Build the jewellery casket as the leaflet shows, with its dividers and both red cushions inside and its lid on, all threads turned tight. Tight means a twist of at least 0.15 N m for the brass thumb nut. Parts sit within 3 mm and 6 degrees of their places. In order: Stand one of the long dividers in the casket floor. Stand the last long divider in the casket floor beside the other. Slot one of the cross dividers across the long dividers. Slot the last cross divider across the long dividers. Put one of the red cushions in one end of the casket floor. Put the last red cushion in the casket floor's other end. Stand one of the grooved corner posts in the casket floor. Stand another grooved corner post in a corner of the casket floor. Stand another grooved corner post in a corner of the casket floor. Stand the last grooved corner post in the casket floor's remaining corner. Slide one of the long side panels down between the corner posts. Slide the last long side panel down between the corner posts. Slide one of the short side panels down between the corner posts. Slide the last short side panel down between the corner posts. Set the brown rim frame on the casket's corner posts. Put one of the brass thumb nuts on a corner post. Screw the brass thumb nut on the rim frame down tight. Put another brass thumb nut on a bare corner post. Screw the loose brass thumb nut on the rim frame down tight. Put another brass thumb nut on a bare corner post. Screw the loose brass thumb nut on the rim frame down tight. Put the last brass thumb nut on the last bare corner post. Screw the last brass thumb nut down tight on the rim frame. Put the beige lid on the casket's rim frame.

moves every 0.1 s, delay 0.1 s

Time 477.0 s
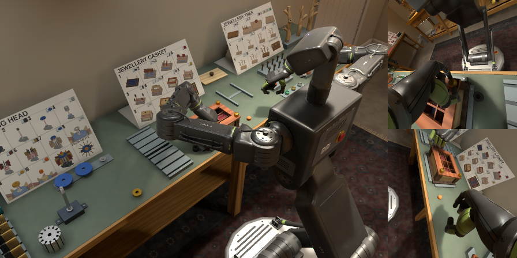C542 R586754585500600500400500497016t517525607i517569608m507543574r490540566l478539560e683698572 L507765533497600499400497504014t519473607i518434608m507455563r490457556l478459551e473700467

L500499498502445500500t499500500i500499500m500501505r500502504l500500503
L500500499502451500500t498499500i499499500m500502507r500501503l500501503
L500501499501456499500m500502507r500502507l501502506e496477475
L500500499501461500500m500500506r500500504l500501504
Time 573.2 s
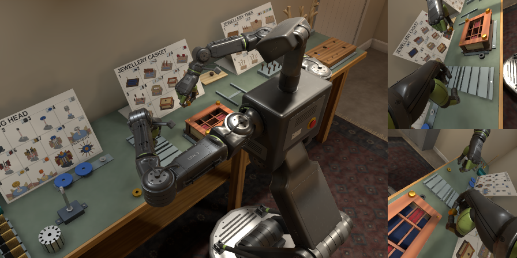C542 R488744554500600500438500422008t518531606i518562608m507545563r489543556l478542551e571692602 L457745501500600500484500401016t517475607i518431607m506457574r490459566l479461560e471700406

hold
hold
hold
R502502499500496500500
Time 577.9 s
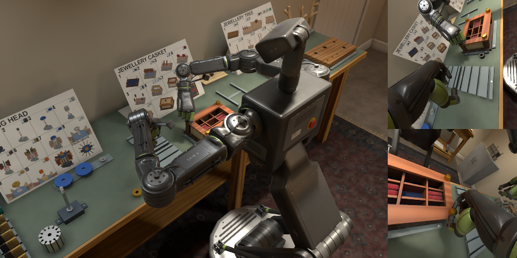C542 R489766553495600496519497402008t518531606i518562608m507545563r489543556l478542551e555710589 L457745501500600500484500401016t517475607i518431607m506457574r490459566l479461560e470700406

hold
R501500500499512500500t499506497i502491496
R501500501499525499500t499507496i502490495
R501501501498538498500e529498524
R501500502497546498500
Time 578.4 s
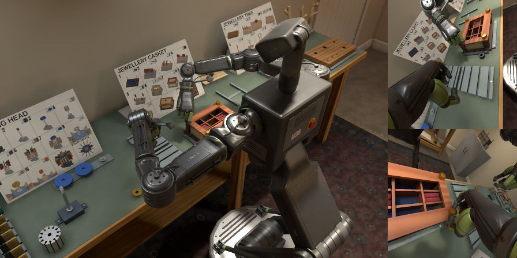C542 R489766553496600496486496401007t518531606i518562608m507545563r489543556l478542551e563711595 L457745501500600500484500401016t517475607i518431607m506457574r490459566l479461560e471700406

R501500501497546499500e532488523
R501500501498542499500e523474517
R501500501498537499500
R500499500498532499500e507466506
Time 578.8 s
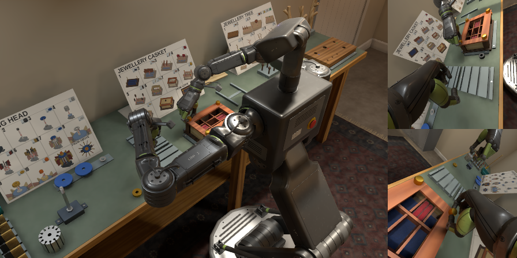C542 R489766554496600497426495433007t517531606i518562608m507545563r489543556l478542551e573702603 L457745501500600500484500401016t517475607i518431607m506457574r490459566l479461560e471700406

R500499500498528500500
R501499500498525500500e500473499
R501500499497525499500e501489500
R502500499497527498500
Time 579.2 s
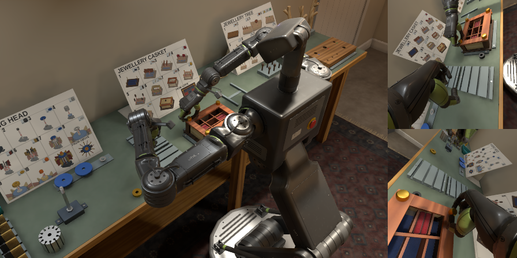C542 R489766554496600496408494461007t517531606i518562608m507545563r489543556l478542551e574693603 L457745501500600500484500401016t517475607i518431607m506457574r490459566l479461560e470700406

R501500499498528498500
R501500499498529499500
R502500499498536499500
R502501499498545498500e481516489
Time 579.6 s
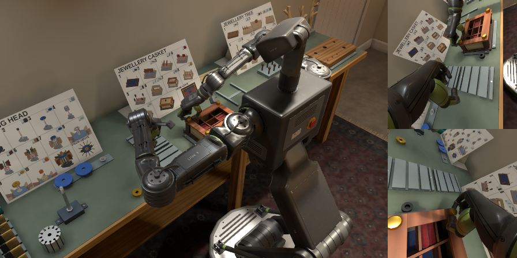C542 R489766554495600495401496515007t516531606i518562608m507545563r489543556l478542551e573699603 L457745501500600500484500401016t517475607i518431607m506457574r490459566l479461560e471700406

R501501499497550497500
R501501499497552497500e466510477
R501501498497553497500
R502501498498553497500t502508496e464510469
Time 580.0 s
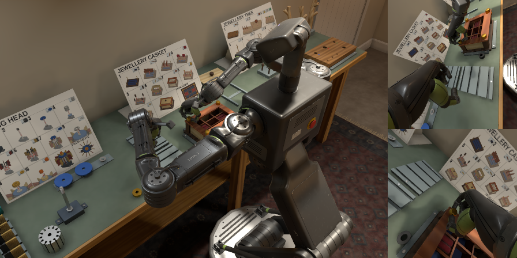C542 R489766554495600495432500573008t516531606i518562608m507545563r489543556l478542551e560704594 L457745501500600500484500401016t517475607i518431607m506457574r490459566l479461560e471700406

R502501498498552497500
R502502498497552496500
R502502498497545497500e477511471
R502502498498535497500
